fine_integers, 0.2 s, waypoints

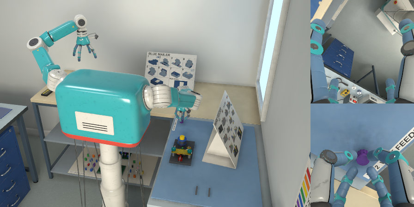R 550 -298 39, 0 0 -100, 9 100 0, 25, tips 0 -20 122, 19 0 122, 0 19 122, -19 0 122. L 416 309 486, 0 0 -100, 0 -100 0, 126, tips 0 73 123, 73 0 123, 0 -73 123, -73 0 123. Base. Camera -1226 -599 1175, 84 23 -49, 26 -96 0
54997,-29847,3862,-1471,-31370,8,2539,0,-1978,12241,1914,0,12237,0,1900,12192,-1935,0,12205,41598,30857,48572,31402,-20,-43,12610,0,7271,12313,7279,0,12309,0,-7275,12310,-7277,0,12310,0,0,0

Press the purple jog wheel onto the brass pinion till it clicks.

54959,-29863,2829,-1477,-31385,13,3059,0,-2188,12311,2238,0,12339,0,2203,12305,-2224,0,12308,41602,30863,48569,31401,-19,-30,12610,0,7273,12311,7281,0,12308,0,-7278,12309,-7279,0,12308,13,-1,2
